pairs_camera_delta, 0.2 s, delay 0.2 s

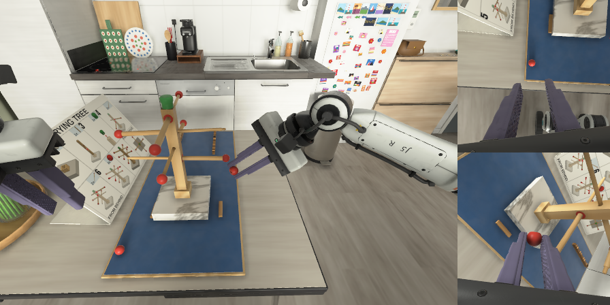R 20 42 524, -61 45 65, -49 -86 13, 22. L -289 88 355, 0 64 77, 98 -17 14, 36. Base. Head 0 36. Camera 553, 0 -81 -59

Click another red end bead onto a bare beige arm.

R: position x=+14 y=-66 z=+12 rotation rx=-17.4 ry=+18.5 rz=+12.4 grip=-22 | base forward=+0 left=+0 turn_left=+0.0
